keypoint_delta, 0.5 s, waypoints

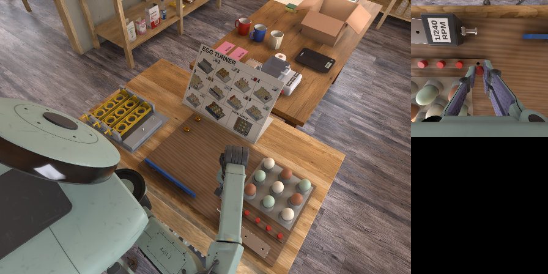R 120 915 433, 0 100 0, -80 0 60, 16. Base. Camera 985, 3 80 60, 100 -4 0

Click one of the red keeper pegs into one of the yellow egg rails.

R435446576487500510512500491 B500500500
